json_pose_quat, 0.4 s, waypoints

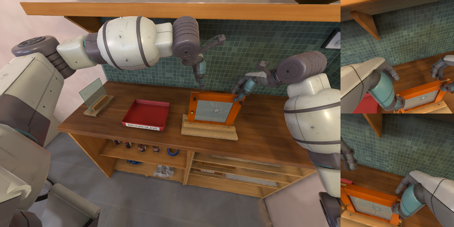R 703 -86 246, -5 33 -94, 99 15 0, 26, tips 23 39 153, 30 96 155, 6 74 152. L 657 91 312, 10 -33 -94, -95 -31 1, 56, tips 22 -19 153, 30 -96 155, 6 -96 154. Base. Head 22 43. Camera 112 31 606, 68 27 -69, 37 -93 0
{"right": {"position": [0.703, -0.086, 0.246], "rotation": [0.130, -0.642, -0.747, -0.111], "gripper": 0.026, "thumb": [0.023, 0.039, 0.153], "index": [0.030, 0.096, 0.155], "middle": [0.006, 0.074, 0.152]}, "left": {"position": [0.657, 0.091, 0.312], "rotation": [0.105, 0.799, -0.576, 0.138], "gripper": 0.056, "thumb": [0.022, -0.019, 0.153], "index": [0.030, -0.096, 0.155], "middle": [0.006, -0.096, 0.154]}, "base": [0.000, 0.000, 0.000], "head": [0.381, 0.756]}

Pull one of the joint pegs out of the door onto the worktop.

{"right": {"position": [0.705, -0.087, 0.251], "rotation": [0.130, -0.645, -0.745, -0.111], "gripper": 0.029, "thumb": [0.023, 0.037, 0.154], "index": [0.030, 0.098, 0.154], "middle": [0.006, 0.075, 0.152]}, "left": {"position": [0.658, 0.090, 0.312], "gripper": 0.057, "thumb": [0.021, -0.019, 0.153], "index": [0.030, -0.097, 0.155]}}
